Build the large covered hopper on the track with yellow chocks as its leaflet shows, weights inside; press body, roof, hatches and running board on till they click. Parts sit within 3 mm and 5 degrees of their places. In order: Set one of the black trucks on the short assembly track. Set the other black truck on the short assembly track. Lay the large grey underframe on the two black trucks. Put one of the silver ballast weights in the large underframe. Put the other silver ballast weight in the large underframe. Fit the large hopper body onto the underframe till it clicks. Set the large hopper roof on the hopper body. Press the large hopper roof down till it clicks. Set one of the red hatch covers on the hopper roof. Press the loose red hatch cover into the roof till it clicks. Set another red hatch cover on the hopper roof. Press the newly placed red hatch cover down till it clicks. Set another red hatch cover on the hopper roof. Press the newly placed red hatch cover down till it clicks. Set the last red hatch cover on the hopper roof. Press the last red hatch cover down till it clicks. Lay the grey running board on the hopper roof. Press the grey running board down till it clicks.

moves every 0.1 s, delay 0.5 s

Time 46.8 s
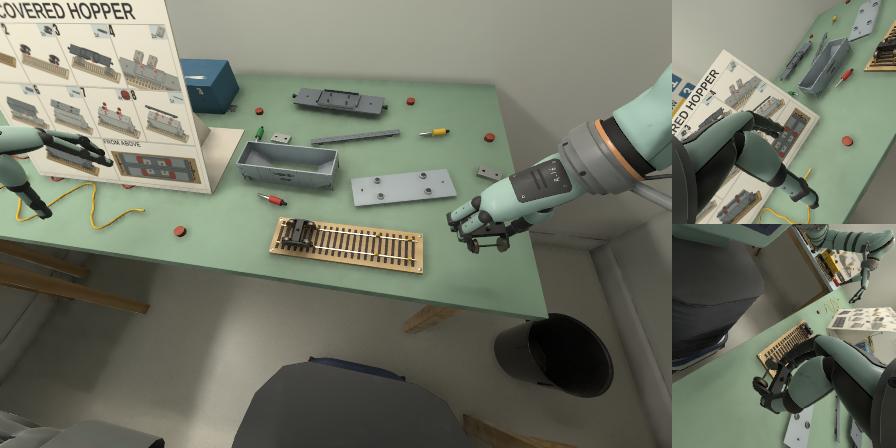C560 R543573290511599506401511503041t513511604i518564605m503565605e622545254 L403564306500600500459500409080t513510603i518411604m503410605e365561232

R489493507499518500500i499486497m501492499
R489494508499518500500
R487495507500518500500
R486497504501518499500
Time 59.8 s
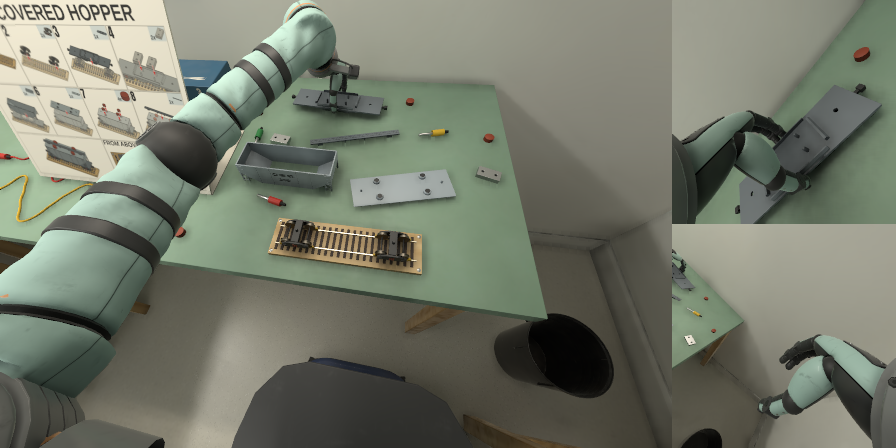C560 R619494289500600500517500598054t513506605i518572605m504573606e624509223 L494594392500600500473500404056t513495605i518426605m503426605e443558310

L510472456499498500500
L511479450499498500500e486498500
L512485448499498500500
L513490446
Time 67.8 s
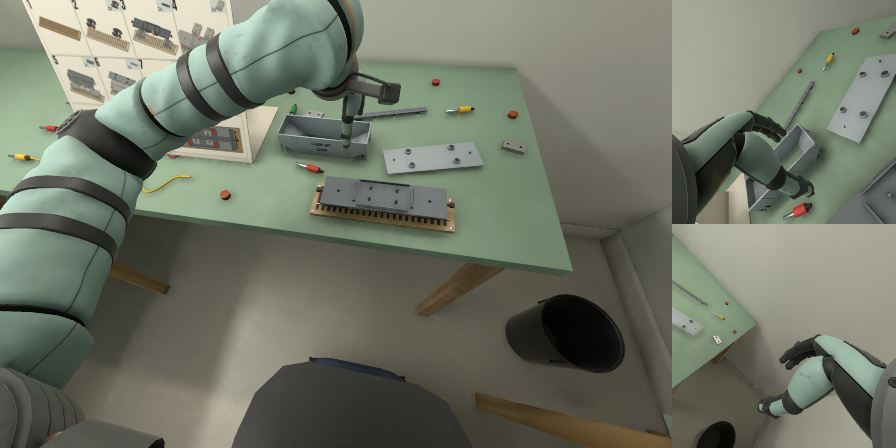C560 R619494289500600500517500598054t513506605i518572605m504573606e624509224 L499572347500600500474500403069t513501605i518419605m504420605e423553309

L481516536502503500500
L486519526
L491521516502501500500
L495518508
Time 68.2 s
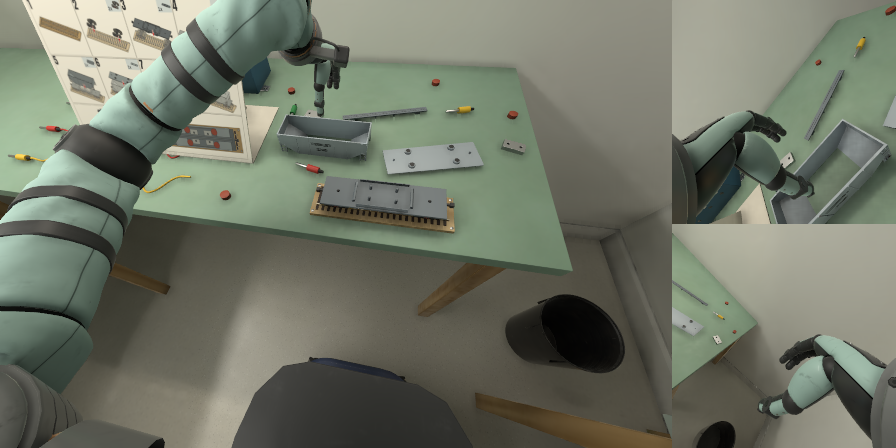C560 R619494289500600500517500598054t513506605i518572605m504573606e624509224 L489573365501600501470501405069t513501605i518419605m504420605e421556308

L498513502
L499506499
hold
hold
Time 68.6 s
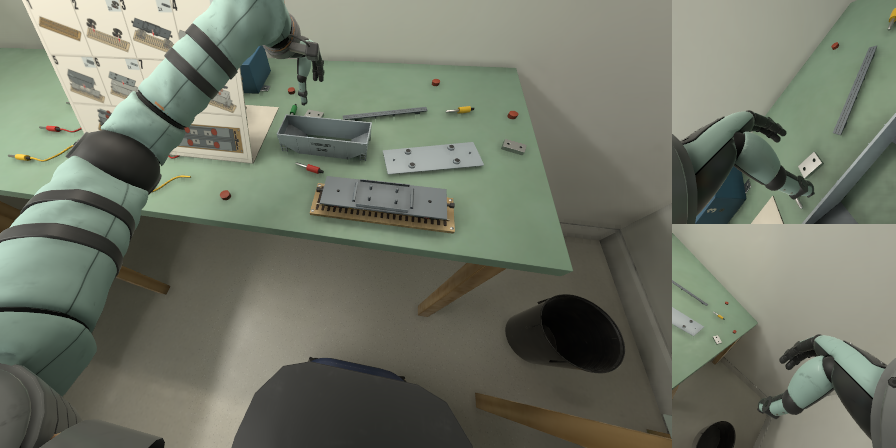C560 R619494289500600500517500598054t513506605i518572605m504573606e624509224 L480581382501600501466501406069t513501605i518419605m504420605e423559308

L500502499t500497500i500503500m500503500
L500507500500501500500t500492500i500508500m500509500
L500514500t500488500i500512500m500512500
L500519499t500489500i500512500m500512500
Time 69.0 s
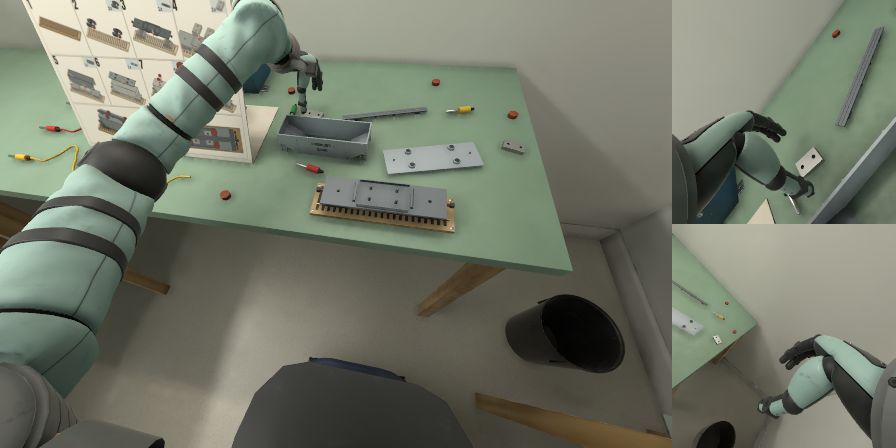C560 R619494289500600500517500598054t513506605i518572605m504573606e624509224 L479586384500600502466502406069t513501605i518419605m504420605e423561307

L500516498t500497500i500502500m500501500
L499509499t500490499i500506499m500503499
L499504499t500497500i500503500m500502500
L499502499t500496500i500504500m500503500
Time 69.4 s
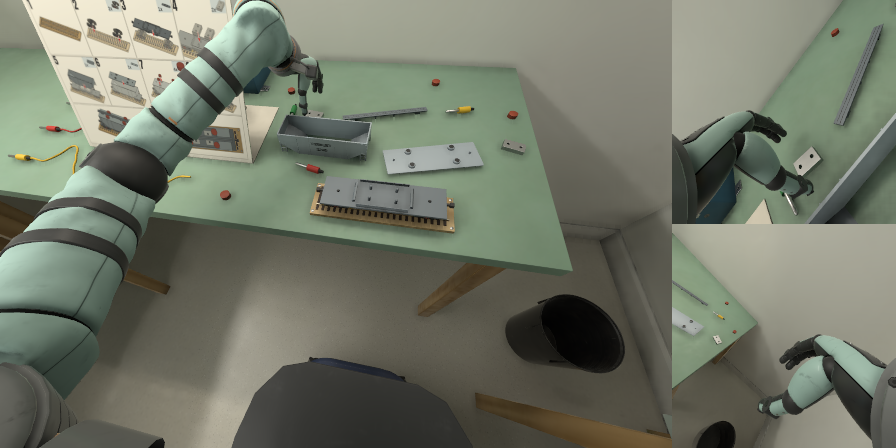C560 R619494289500600500517500598054t513506605i518572605m504573606e624509224 L479588384500600502465502406063t513499605i518423605m504423605e423562307

Lt500489498i500509499m500507499
Lt500501500i500499500m500501500
Li500498500
hold
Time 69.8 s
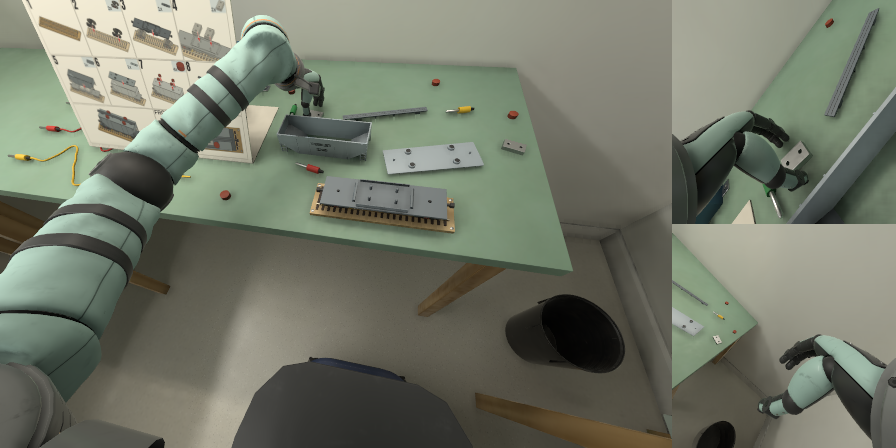C560 R619494289500600500517500598054t513506605i518572605m504573606e624509224 L479595384500600502465502406045t513489605i518432605m504431605e423566306

L499499499
L499500499
L499501498
hold
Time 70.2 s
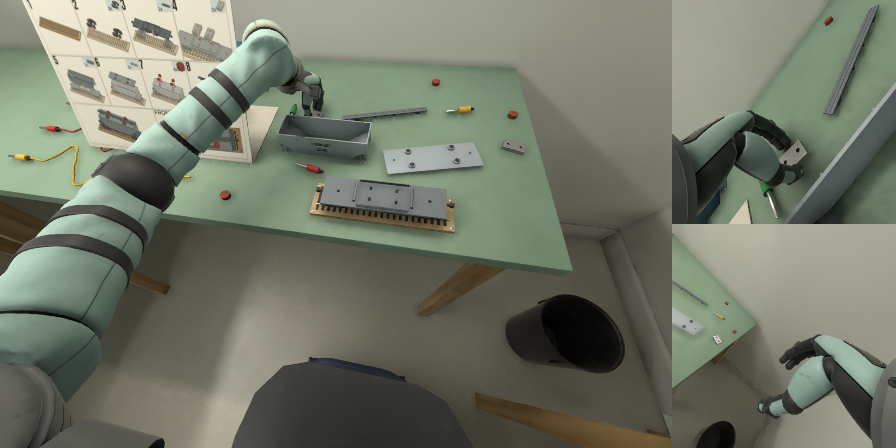C560 R619494289500600500517500598054t513506605i518572605m504573606e624509224 L479596384500600502465502406030t513480604i518439605m504437604e423566306

hold
Lt500501500
hold
Lt500497500i500502500m500502500
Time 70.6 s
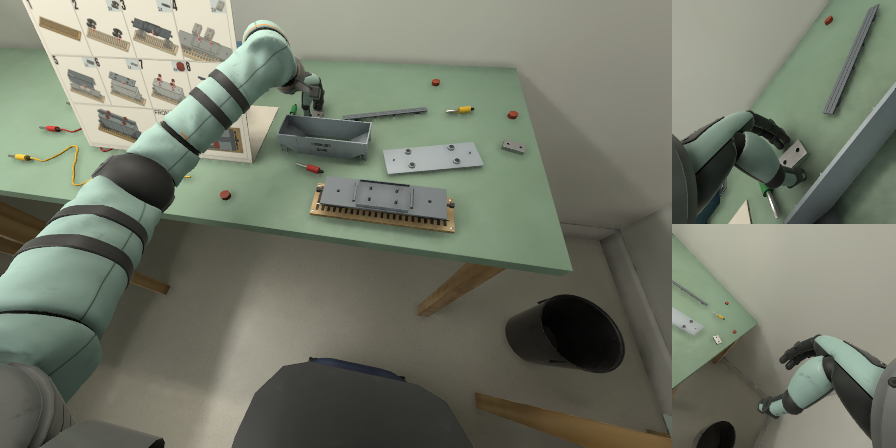C560 R619494289500600500517500598054t513506605i518572605m504573606e624509224 L479596384500600502465502406039t513486604i518435605m504435605e423566306

Lt500495500i500504500m500505500
Li500504500
Li500504500m500505500
Lt500496500i500504500m500505500
Lt500496500i500504500
Lt500496500i500504500m500504500
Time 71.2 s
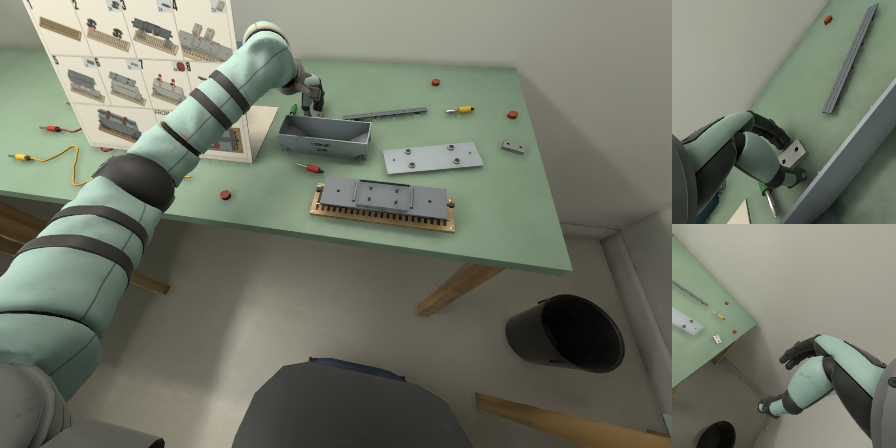C560 R619494289500600500517500598054t513506605i518572605m504573606e624509224 L479597384500600502465502406037t513486604i518436605m504436605e423566306

Lt500495500i500504500m500505500
Lt500495500i500504500
Lt500495500i500504500m500505500
Lt500499500i500504500m500499500
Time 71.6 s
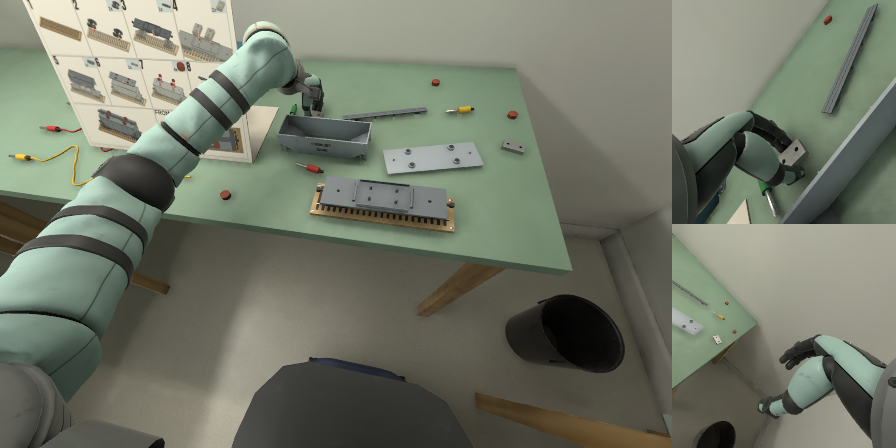C560 R619494289500600500517500598054t513506605i518572605m504573606e624509224 L479596384500600502465502406028t513482605i518441605m504442605e423566306

Lt500493498i500503499m500502499
Lt501486496i500506498m500504498
Lt501481495i500509497m500506498
hold
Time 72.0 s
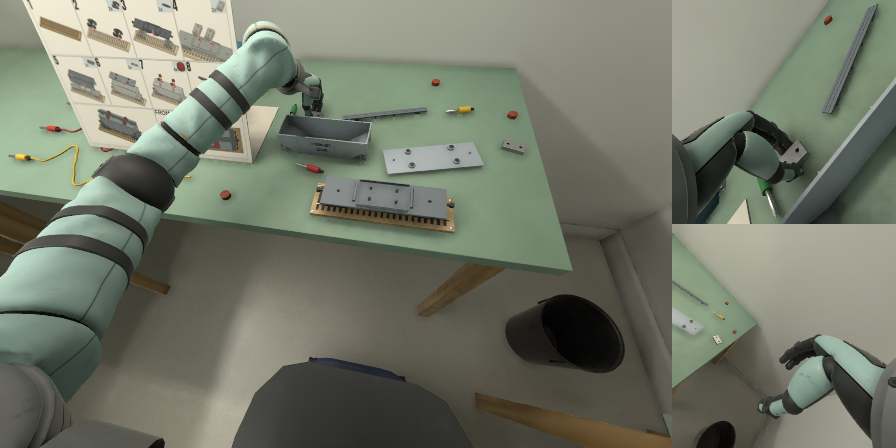C560 R619494290500600500517500598054t513506605i518572605m504573606e624509224 L479596384500600502465502406021t513480605i518446605m504446606e423566306

Li499510497m500506498
L499498500
L499492500
L500484499500501500500
L500474496500505500500
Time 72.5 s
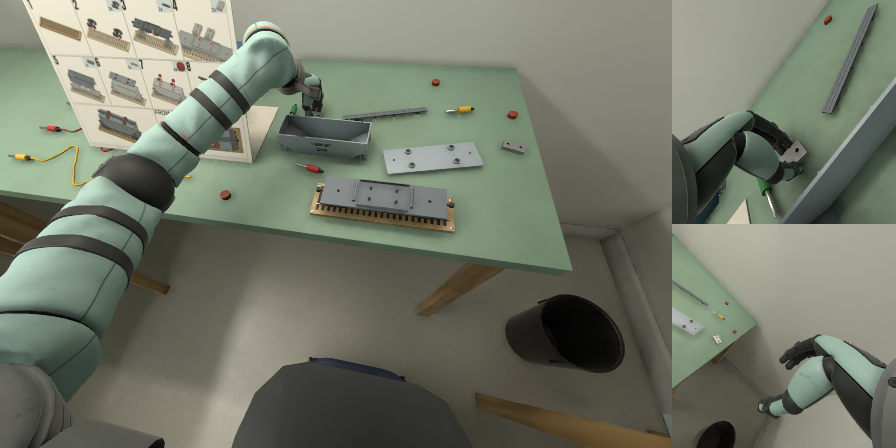C560 R619494289500600500517500598054t513506605i518572605m504573606e624509224 L479596384500600502465502406019t513478604i518446605m503446605e423566306

L502467492500510499500
L505464485500514499500
L507466479500517500500
L510472474500518500500
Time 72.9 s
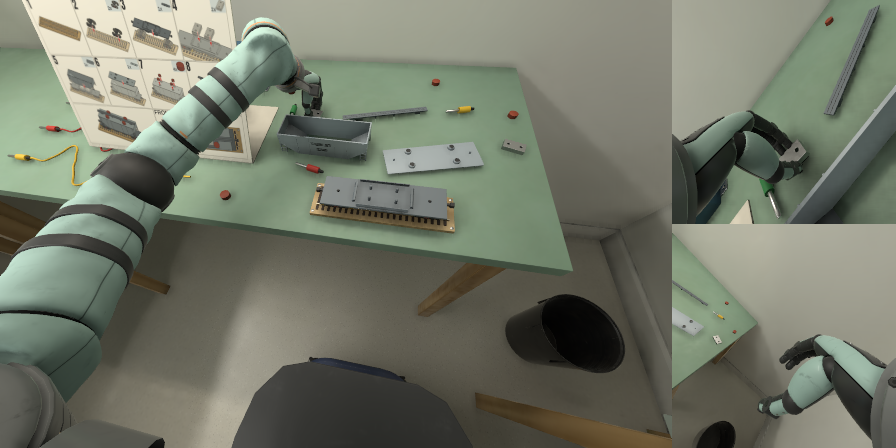C560 R619494289500600500517500598054t513506605i518572605m504573606e624509224 L479595384500600502465502406019t513478605i517446605m503446605e423566306

L512479469500518500500
L512484467499518500500
L512489467499518500500
L513493468499518500500
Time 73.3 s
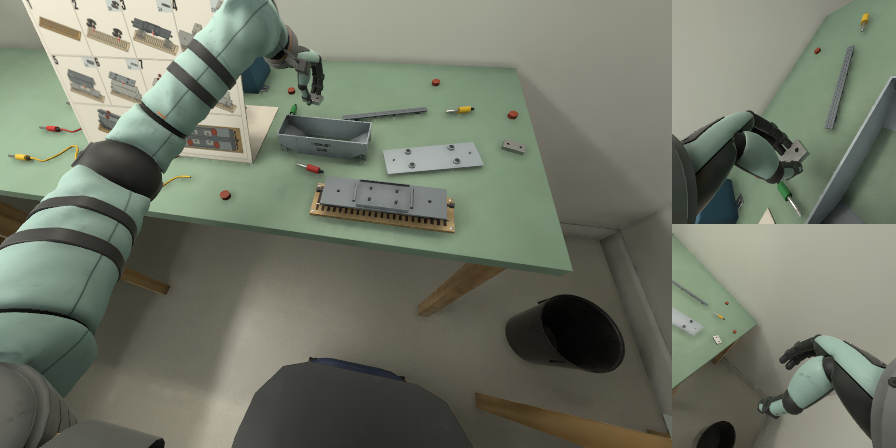C560 R619494289500600500517500598054t513506605i518572605m504573606e624509224 L481581380501600502450502414019t513478605i517446605m503446605e421561307

L513495468499518500500
L513496467499518500500
L513498467499518499500
L513499467499519499500
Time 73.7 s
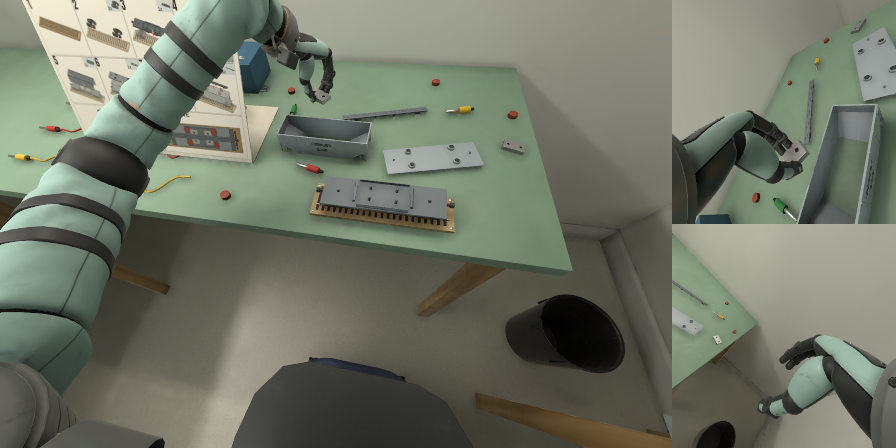C560 R619494289500600500517500598054t513506605i518572605m504573606e624509224 L487573367501600502428502430019t513478605i517446605m503446605e418558306

L513499467499519500500
L513499466499518500500
L513500466500518500500
L514502465500518500500
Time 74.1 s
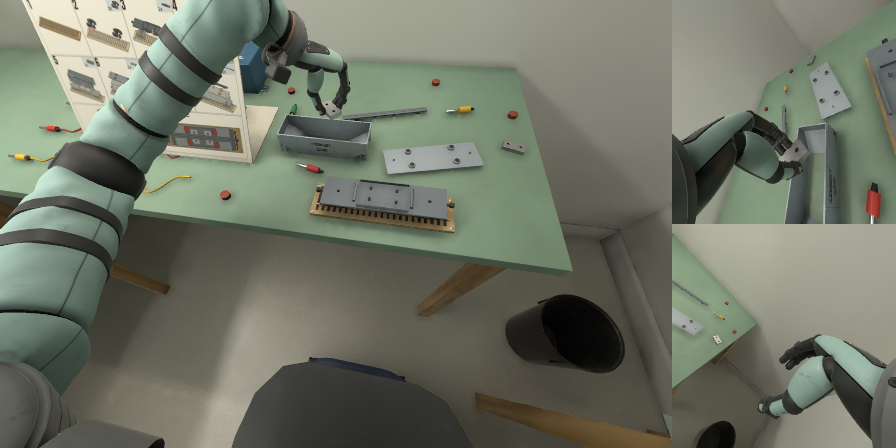C560 R619494289500600500517500598054t513506605i518572605m504573606e624509224 L493572353501600502412502452019t513478605i517446605m503446605e416559306

L514504464499518500500
L514507465499517500500e511512500
L513509468499515500500e512514499
L510513474499513500500
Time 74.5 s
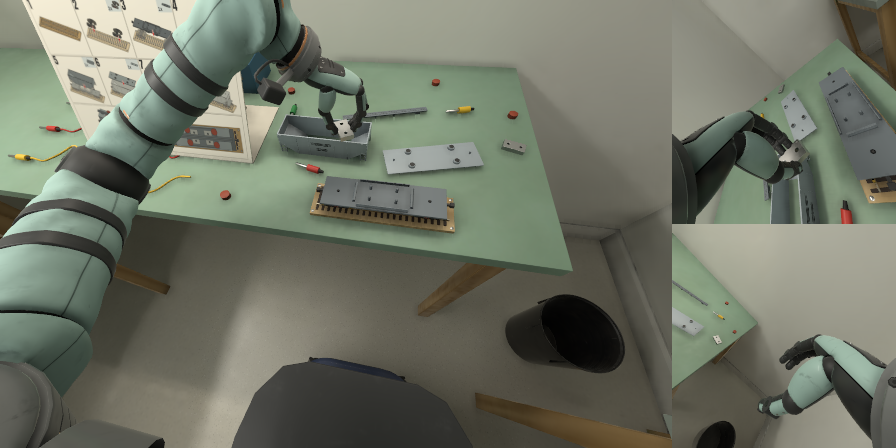C560 R619494289500600500517500598054t513506605i518572605m504573606e624509224 L499572339502600501402502478019t513478605i517446605m503446605e417561306

L506516481499510499500
L503515489499506499500
L500511496500503500500
L499505499500502500500
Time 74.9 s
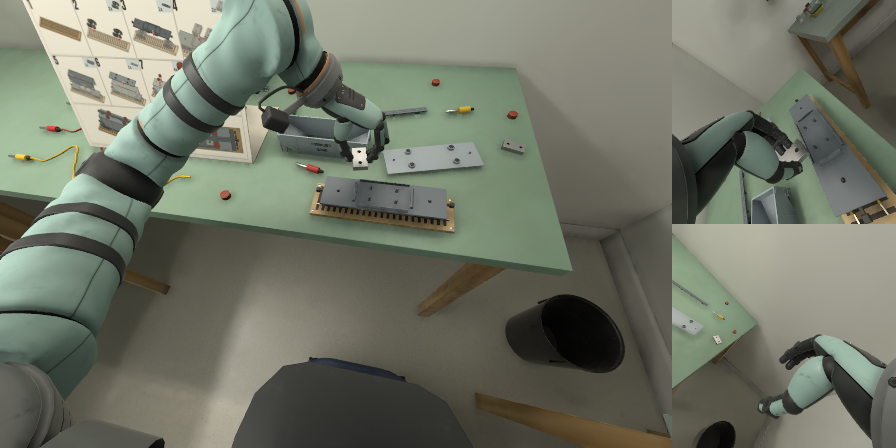C560 R619494290500600500517500598054t513506605i518572605m504573606e624509224 L505575324502600501400501504019t513478605i517446605m503446605e420564306

L499501499
hold
L499498499
hold
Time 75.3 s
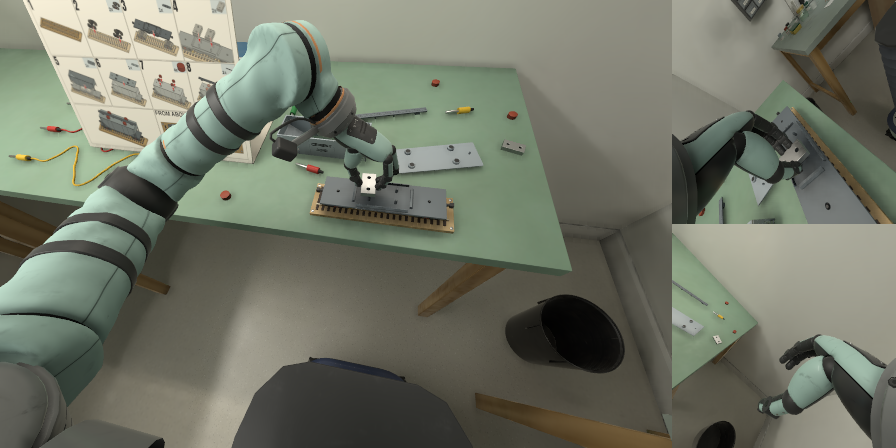C560 R619494290500600500517500598054t513506605i518572605m504573606e624509224 L508582317502600500401502517019t513478605i517446605m503446605e422570305

hold
L499498500
hold
hold
hold
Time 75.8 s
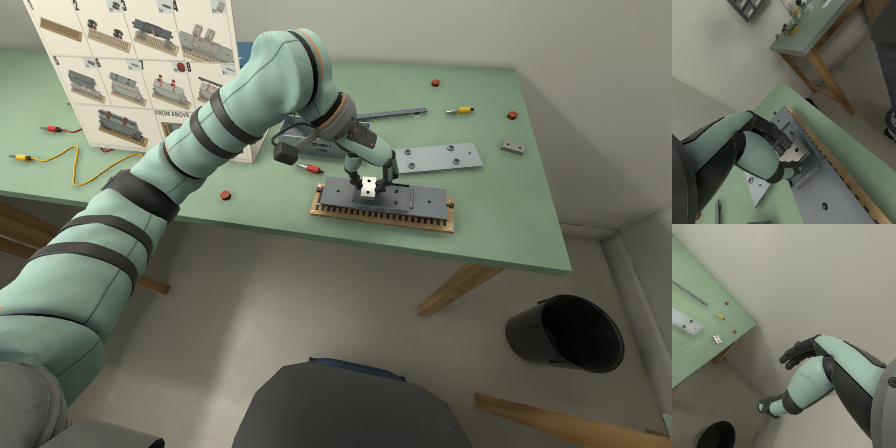C560 R619494290500600500517500598054t513506605i518572605m504573606e624509224 L508583317502600500402502518019t513478605i517446605m503446605e422571304

L500500500500502501500
L502502500501504501500
L501503499
L499503499500501500500
L499503499
L499502499
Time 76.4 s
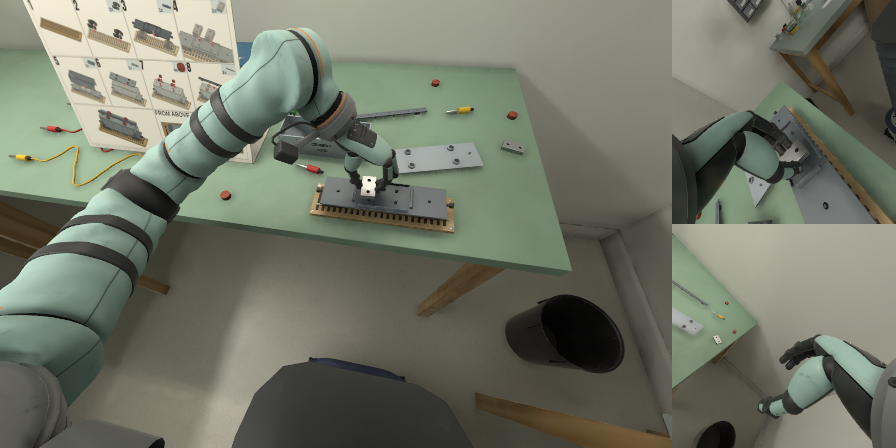C560 R619494290500600500517500598054t513506605i518572605m504573606e624509224 L508583318502600500402502518019t513478605i517446605m503446605e422571304

L499502499t500484495m501507497
L499502499
L499502499
L499502499
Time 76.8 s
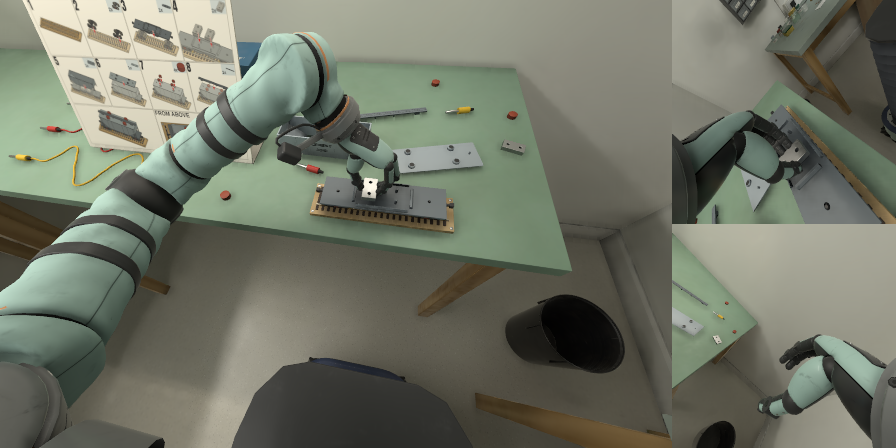C560 R619494290500600500517500598054t513506605i518572605m504573606e624509224 L509585318501600500402501521019t513478605i517446605m503446605e424572304

hold
hold
hold
Lt500492498i500505499m500503499
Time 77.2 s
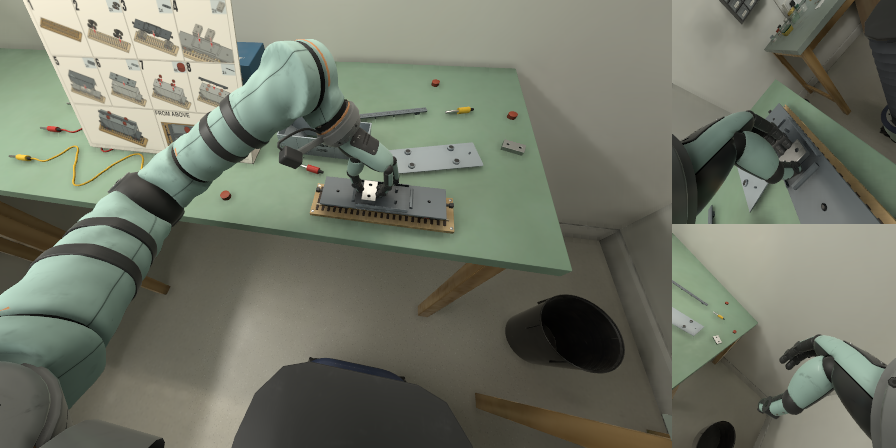C560 R619494290500600500517500598054t513506605i518572605m504573606e624509224 L509587318501600500402501522019t512478604i517446605m504446605e424573304

L499498500t500499500i500500501m500501500
Lt500501500i500499500m500499500
L498497499t500501500i500498500m500498500
L498496499t500502500i500498499m500498500
L498494500t500503500i500497500m500497500
L498490499t500504500
L499488499t500501500i500497500m500497500
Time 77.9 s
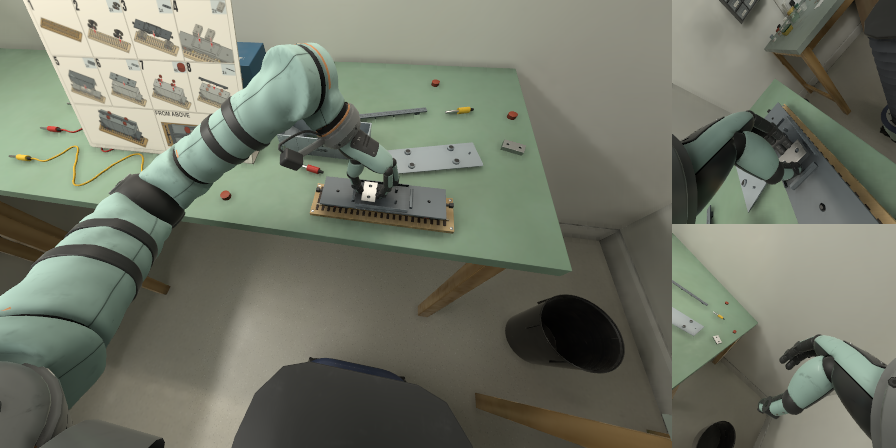C560 R619494290500600500517500598054t513506605i518572605m504573606e624509224 L509587318501600500402501522020t512479605i517446606m504446605e424573304

L499492499
Lt501499500
hold
hold
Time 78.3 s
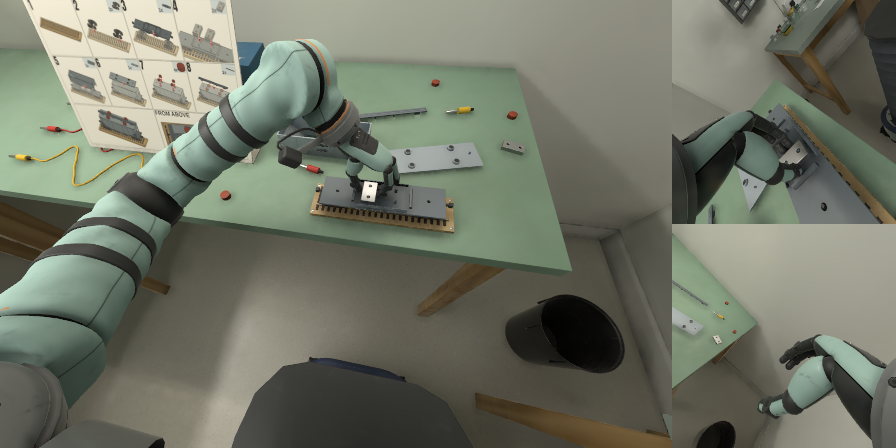C560 R619494290500600500517500598054t513506605i518572605m504573606e624509224 L509586318501600500402501522025t512481605i517443605m504443606e423572304

R496504503t500505500i500495500m500495499 L496492499500499500500
R494511508500501500500 L491486499500497500500
R491519514500502500500t500505500i500495500m500495500 L480484497500494500500
R488526519500502500500t500504500i500496500m500496500 L469484496500491500500e472493494
R484532523501503500500t500505500m500499500 L460483496500488500500e463492489
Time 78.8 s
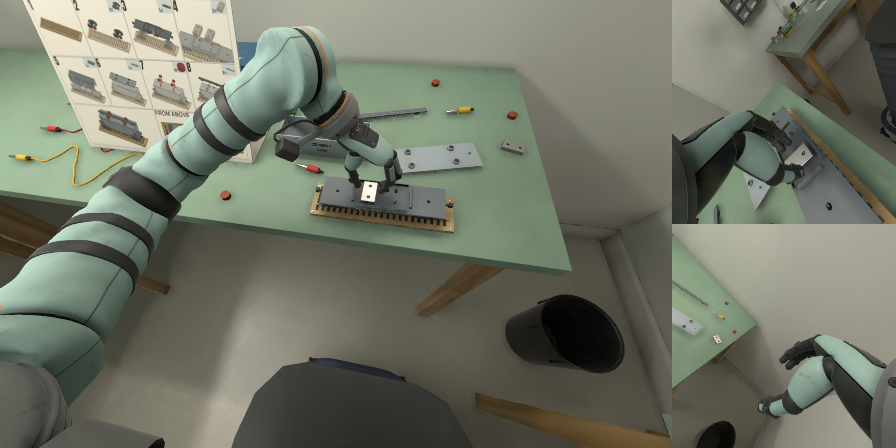C560 R619494290500600500517500598054t513506605i518572605m504573606e624509224 L509583318501600500402501522028t512482605i517440605m504441606e423570305

R483538527501504500500t500501500m500498500 L454481495500485500500e456487484
R483540529501504500500t500503500i500497500m500498500 L451480494499483500500e453482479
R483540529501504500500t500511498i499492499m500495499 L452480494499483500500e455480475
R483541530501504500500t499500500i500501500m500499500 L453481495499482501500e457479472
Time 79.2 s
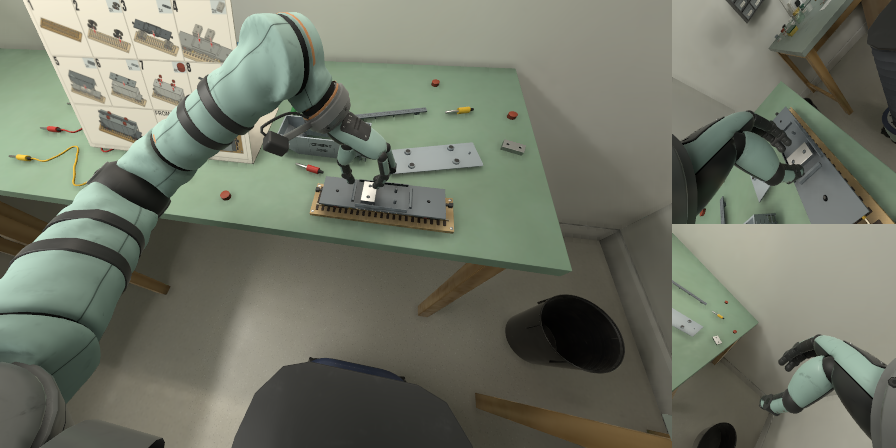C560 R617500294500600500519500598046t513510605i518568605m504568605e625511224 L504579317501600500401501517028t513482605i517440605m504440606e419567305

R483541530501505500500t500498500i500503500 L454481495499482501500
R483541530501505500500 L456482495499482501500
R483541529501505500500 L456482495499482500500
R483541529501505500500 L456482495499482500500e471476458
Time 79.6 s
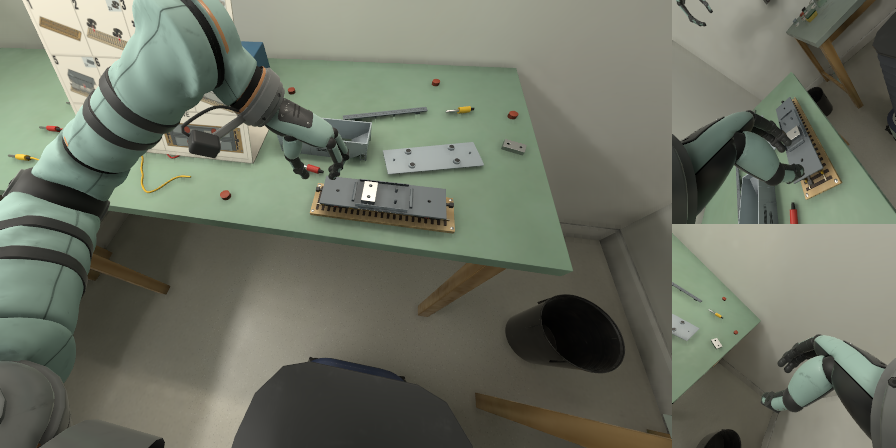C560 R610516305500600500524500597040t513513605i518565605m504566605e626514225 L485571315501600501400501495028t513482605i517440605m504440606e400561297

R483541529501505500500t500499500 L457482495500482501500e477482460
R483541530501505500500 L457483495500482501500e483493465
R484542530501505500500 L456483495499482501500e487503471
R484542530501504500500 L455482495499482501500e490508476
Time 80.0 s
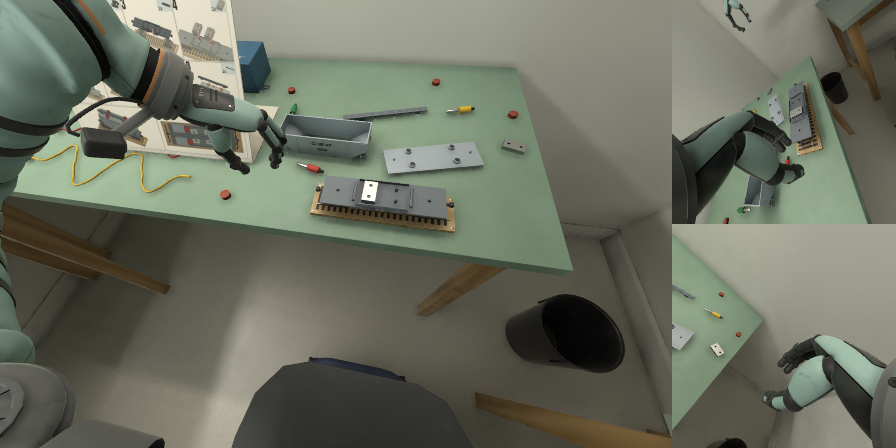C560 R603535319501600501531499595038t513515604i518565605m504565605e626517233 L466563313501600501405501468028t513482605i517440605m504440606e382551282

R484541530501504500500 L455481495499482501500e493509481
R485538527501504499500 L453480494499482501500
R487537523501504499500 L452480494499483501500
R490532517501503500500 L455481494500484501500
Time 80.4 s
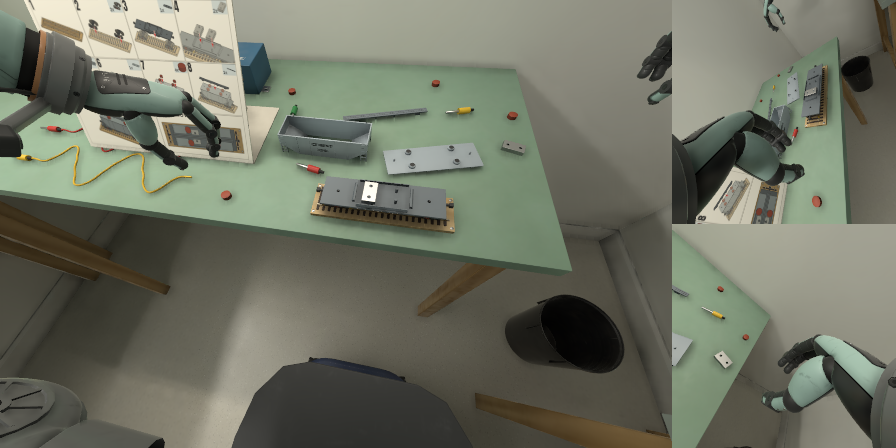C560 R595556334501600501539499592039t513513604i518566605m504565605e622525249 L445556311501600501420502441028t513482605i517440605m504440606e369546262

R493526512501502500500 L459483495500486501500
R496519507 L465485495499489501500
R499513503501501500500 L472487496499491501500
R500506500 L480490497500494501500
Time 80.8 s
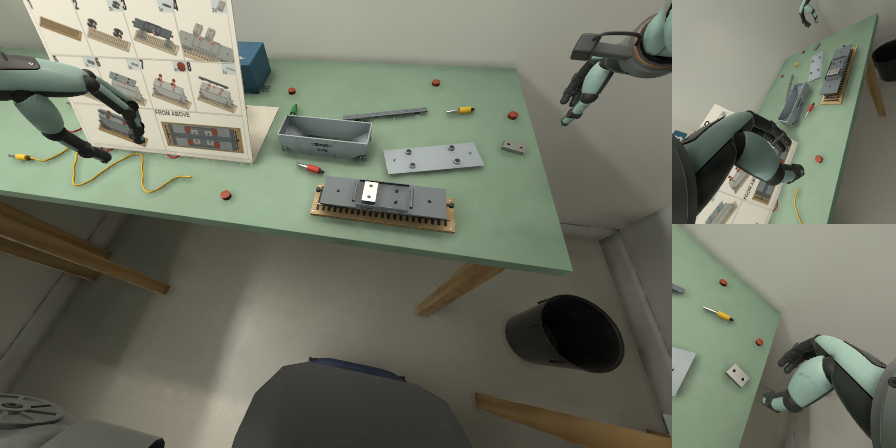C560 R589572345501600501544499590039t513513604i518566605m504565605e618531259 L427548309501600500436501423028t513482605i517440605m504440606e367550254

L487493497500496501500
L493496498
hold
hold
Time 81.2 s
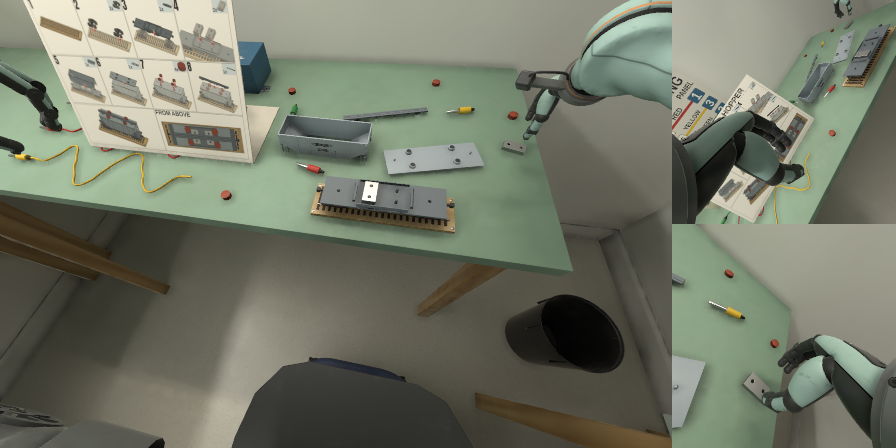C560 R585585352501600501547499588039t513513604i518566605m504565605e614538266 L408541307501600500454501411028t513482605i517440605m504440606e365550247

hold
hold
L501499498
R502499499 L502499497
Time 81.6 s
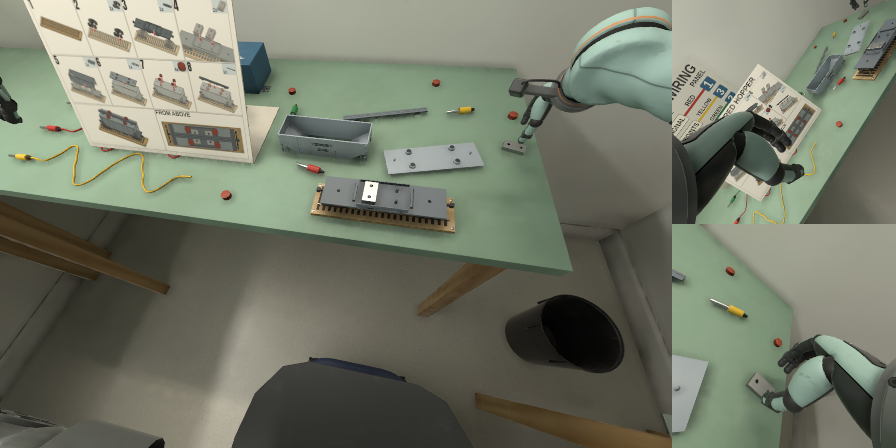C560 R585586352501600502547498588039t513513604i518566605m504565605e614538266 L403539307501600500459501409028t513482605i517440605m504440606e365549246

L502498498
hold
hold
hold
R501502499
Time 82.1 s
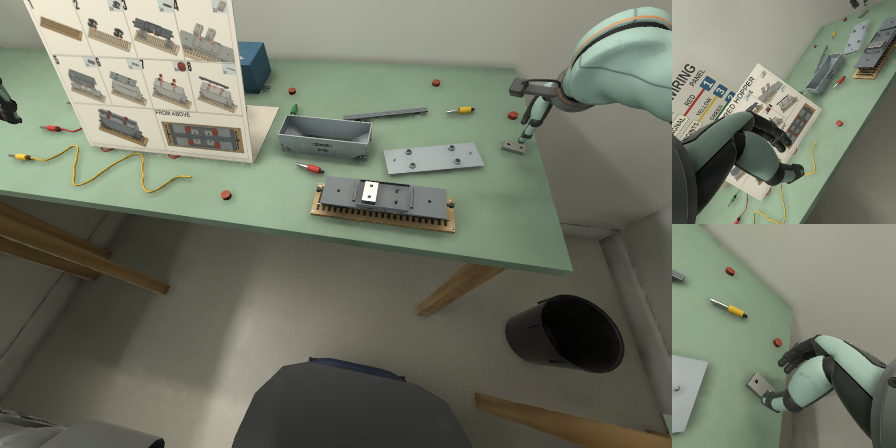C560 R586586352501600502547498588039t513513604i518566605m504565605e614538266 L403539307500600500459500409028t513482605i517440605m504440606e365550246

R501507499
R500515499
R500520499
R500517499
R500510499
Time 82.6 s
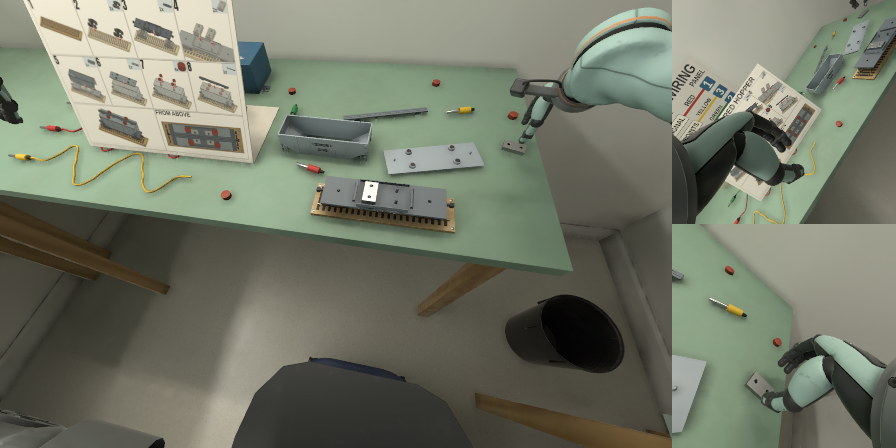C560 R586587352501600502547498588039t513513604i518566605m504565605e614539266 L403539307500600500459500409028t513482605i517440605m504440606e365549246

R501505498
R500502498e498499502
hold
hold
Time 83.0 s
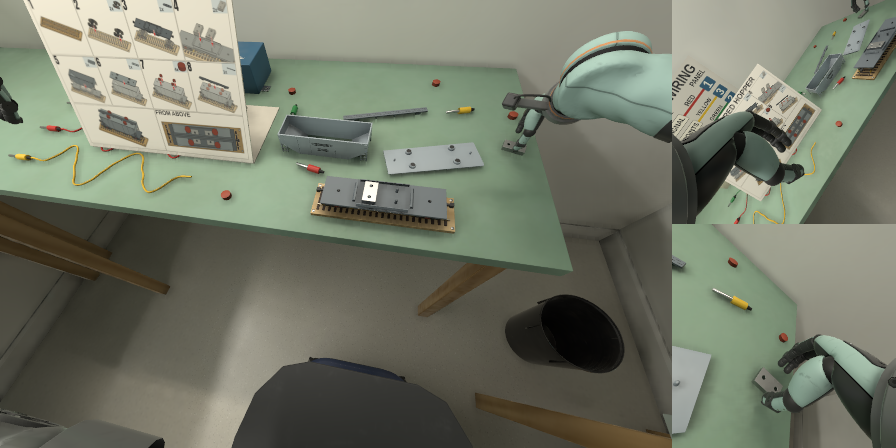C560 R586593352501600502547498588039t513513604i518566605m504565605e614542266 L403539307500600500459500409028t513482605i517440605m504440606e365549246

hold
hold
Rt500505500i500495500m500495500
hold
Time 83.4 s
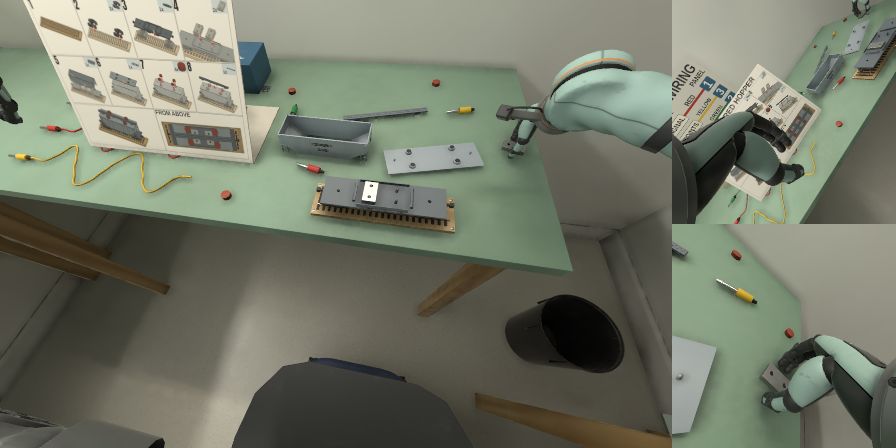C560 R586597352501600502547498588039t513513604i518566605m504565605e613543266 L403539307500600500459500409028t513482605i517440605m504440606e365549246

hold
Rt500504500i500496500m500495500
Rt500504500i500496500m500495500
Rt500504500i500496500
Rt500505500i500496500m500495500
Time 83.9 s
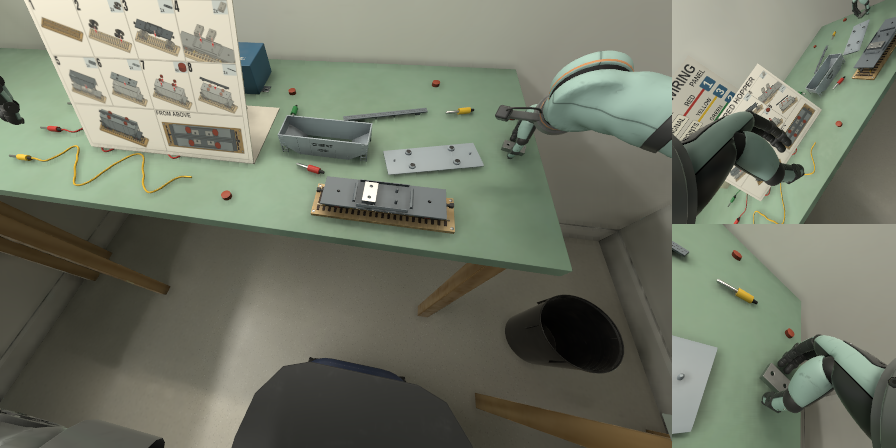C560 R586597352501600502547498588034t513515604i518562605m504561605e613543267 L403539307500600500458500409028t513482605i517440605m504440606e365550246

Rt500505500i500496500m500495500
Rt500505500i500496500m500495500
Rt500501500i500496500m499500500
Rt500502499i500499500m500499499
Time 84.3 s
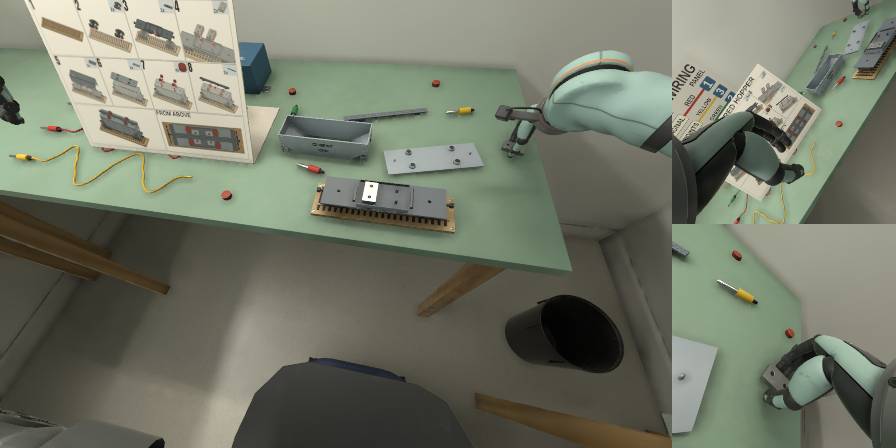C560 R586597352501600502547498588027t513518605i518558605m504556605e613543267 L404539307500600500458500409028t513482605i517440605m504440606e365550246

R501500499t501509498i500497499m500497499
Rt501515496i500493497m500495498
Rt502519495i499491497m500494498
hold
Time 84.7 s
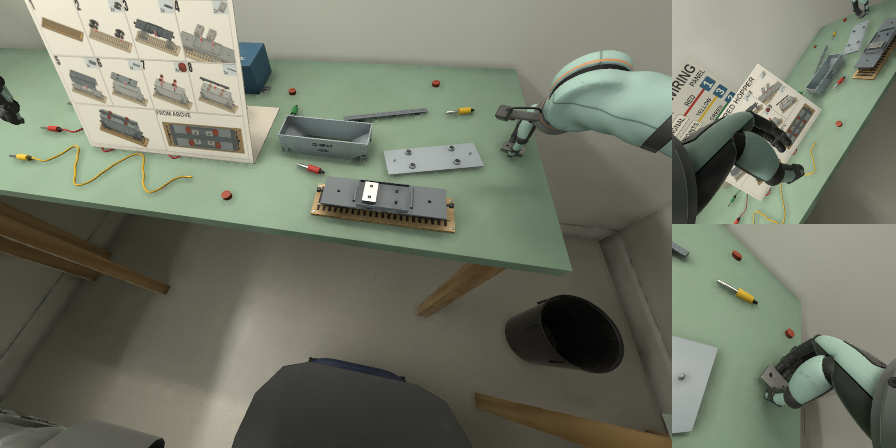C560 R586597352501600502547498588022t512519605i518554606m503553605e613543267 L404539307500600500458500409028t513482605i517440605m504440606e365550246

hold
R501496499t501517496i500491497m500494498
R501488499
R499479499500496500500
R497473498500491500500
R494470495500487500500
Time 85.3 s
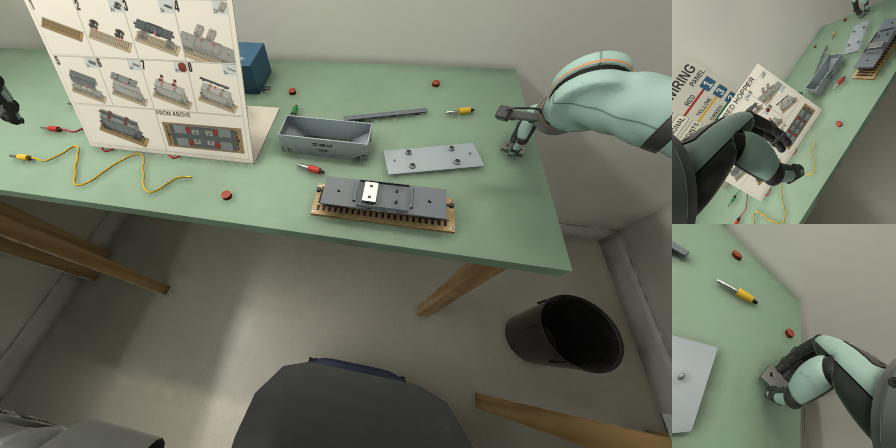C560 R586597352501600502547498588019t513521604i517553605m503553605e613543267 L403539307500600500458500409028t513482605i517440605m504440606e365550246

R490469492500484500500
R485472490500482500500
R480477489500481500500
R478482487500481501500
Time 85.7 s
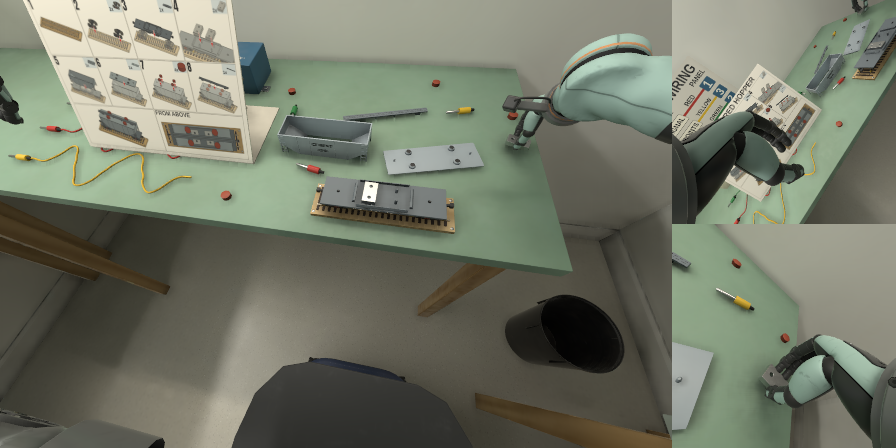C560 R585591352501600501543498590019t513522605i518553605m503553606e614541266 L403539307500600500459500409028t513482605i517440605m504440606e365549246

R477485486500482501500
R477489486500482500500
R477491486500481500500
R477494486499481501500
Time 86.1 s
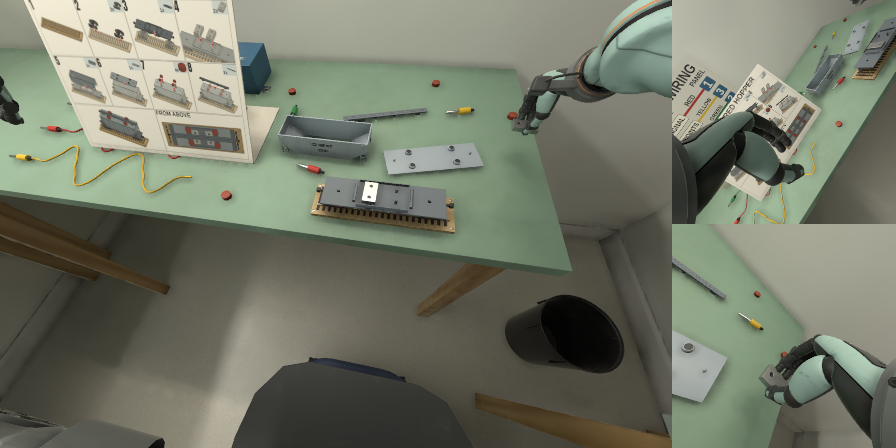C560 R580579349501600502519498598019t513522605i518553605m503553606e616536262 L403539307500600500458500409028t513482605i517440605m504440606e365550246

R477496486499482501500
R477497486500482501500
R476497486500481501500
R477498487499481500500t500516495m501493497
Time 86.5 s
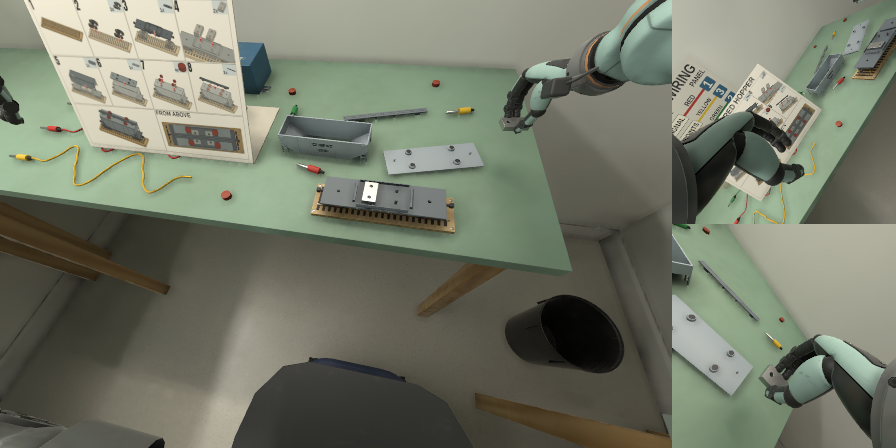C560 R568573342501600503487498599019t513522605i518553605m503553606e618534260 L403539307500600500458500409028t513482605i517440605m504440606e365549246

R477499487500482500500
R477499486500482501500
R477499486499481501500
R477498486500481500500
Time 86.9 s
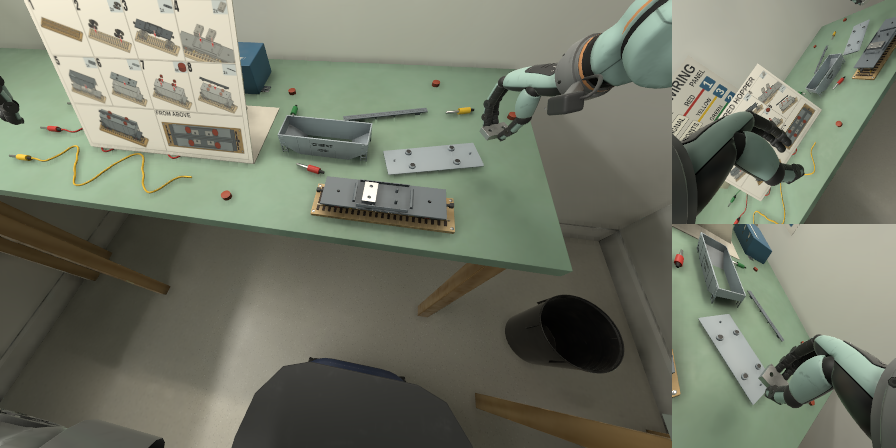C560 R559572337500600502464498593019t513522605i518553605m503553606e618535260 L403539307500600500458500409028t513482605i517440605m504440606e365549246

R476499486500482500500
R475500485500482500500
R475500485500482500500
R475501485499482501500
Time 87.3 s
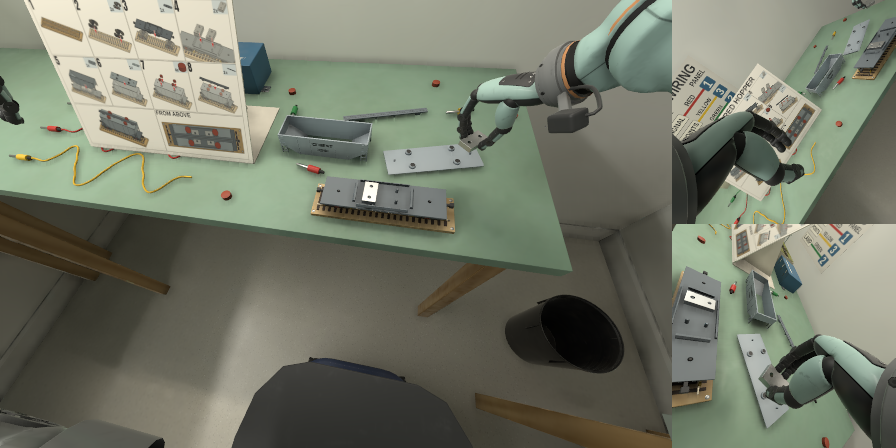C560 R549572331499600502439498579019t512522604i518553605m504553605e617537261 L403539307500600500458500409028t513482605i517440605m504440606e365549246

R474503485499481501500e489506513
R474506484500482500500
R476508485500483500500
R480510487500485501500
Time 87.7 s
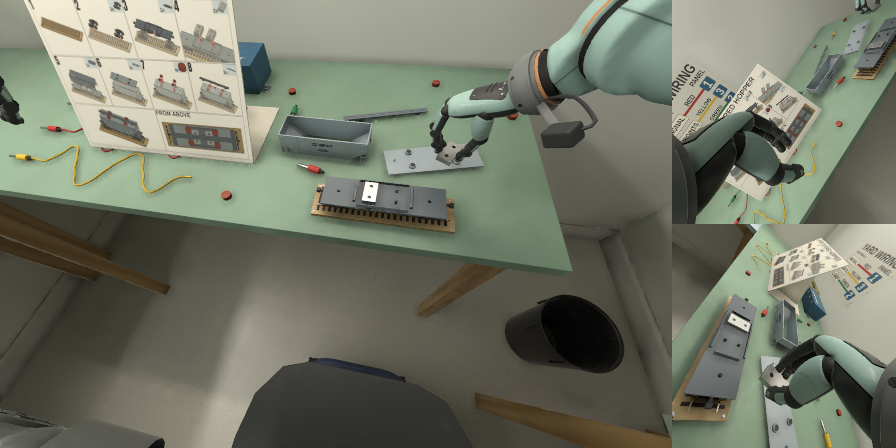C560 R538573325499600502419498559019t512522604i518553605m504553605e614539265 L403539307500600500459500409028t513482605i517440605m504440606e365549246

R485513490500488501500
R491513494500492500500
R496512497500495500500
R500508498
